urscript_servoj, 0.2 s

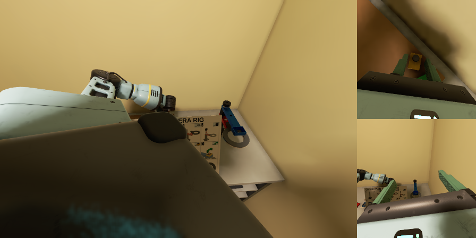R joints 87 33 -22 137 -111 69 22, 379 -63 1371, 52 85 -7, 84 -50 20, 110. L joints 78 83 -93 94 -135 77 125, 343 682 855, -7 64 -76, 99 11 0, 44. Torso joints 475. Base. Head 57 43. Camera 111 70 1400, 39 61 -69, 84 -54 0
servoj([1.5166, 0.5844, -0.3897, 2.3988, -1.9328, 1.2062, 0.3868]) # right
rq_move(0) # right
servoj([1.3604, 1.4441, -1.6276, 1.6395, -2.3605, 1.3476, 2.1741]) # left
rq_move(154) # left
set_torso([0.475])
set_base([0.000, 0.000, 0.0000])
set_head([1.0018, 0.7556])

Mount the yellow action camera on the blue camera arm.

servoj([1.5194, 0.5840, -0.3888, 2.3991, -1.9320, 1.2073, 0.3877]) # right
servoj([1.4274, 1.4125, -1.7590, 1.6035, -2.3609, 1.2957, 2.2241]) # left
set_base([0.000, 0.000, 0.0002])
set_head([0.9996, 0.7554])
